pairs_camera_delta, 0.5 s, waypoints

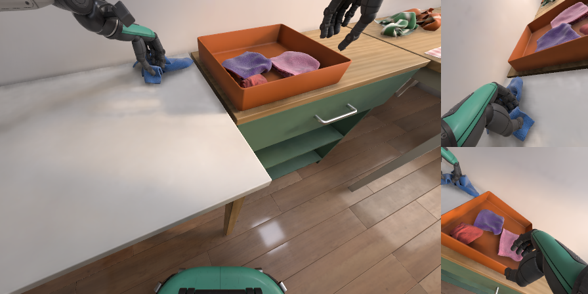R 250 -240 342, -3 52 86, -32 -82 48, 37, tips 15 21 125, 21 73 125, 4 73 125, -12 74 122, -28 76 109. L -198 -245 483, 6 51 86, -45 78 -44, 24, tips 15 -28 124, 21 -67 125, 4 -66 125, -12 -67 122, -27 -69 109. Base. Head 0 32. Camera 1084, 0 -59 -81

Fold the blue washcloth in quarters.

R: position x=+0 y=+0 z=+0 grip=+1 thumb thumb_x=+0 thumb_y=+0 thumb_z=+0 index index_x=+0 index_y=+0 index_z=+0 middle middle_x=+0 middle_y=+0 middle_z=+0 ring ring_x=+0 ring_y=+0 ring_z=+0 little little_x=+0 little_y=+0 little_z=+0 | L: position x=+0 y=+0 z=+1 grip=-11 thumb thumb_x=+0 thumb_y=-6 thumb_z=+0 index index_x=+0 index_y=+4 index_z=+0 middle middle_x=+0 middle_y=+6 middle_z=+0 ring ring_x=+0 ring_y=+7 ring_z=+0 little little_x=+0 little_y=+6 little_z=+0 | base forward=+0 left=+0 turn_left=+0.0
